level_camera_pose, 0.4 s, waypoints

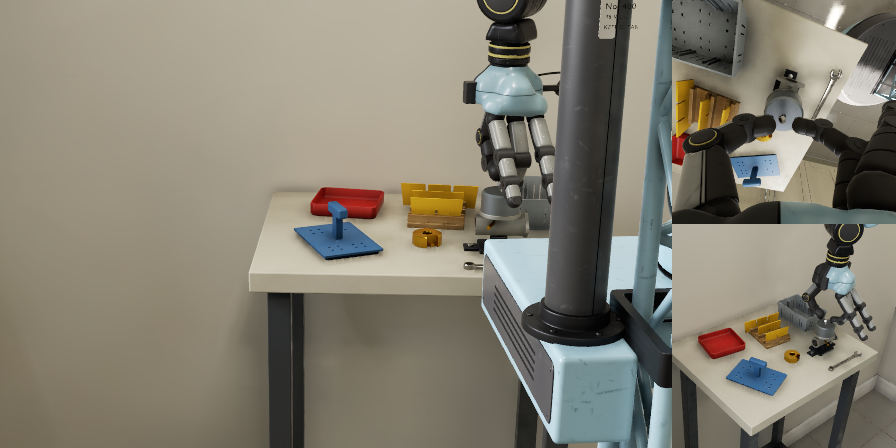R 248 459 1590, 0 100 0, 22 0 -98, 19, tips 0 -22 158, 30 124 158, 0 20 160, -30 125 157. Camera 1426, 0 31 95, 100 -1 0
R562615648500600500522500402019t500500500i500500500m500500500r500500500

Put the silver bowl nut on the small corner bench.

R562613648500600500522500402021t500499500
